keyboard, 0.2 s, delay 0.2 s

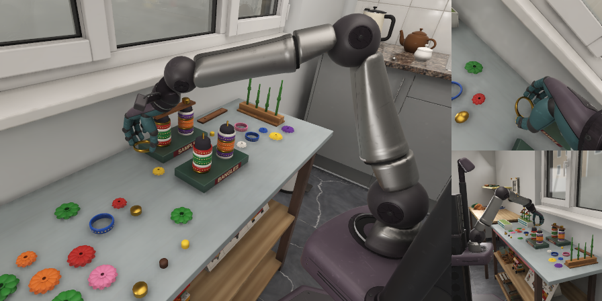R -187 402 651, -1 100 1, -88 -2 47, 49, tips 15 14 124, 21 77 126, 4 79 126, -12 72 122, -28 75 109. Base. Camera 536, 4 53 85, 100 -8 0

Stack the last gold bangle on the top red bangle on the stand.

> d41 r17 w12 x15
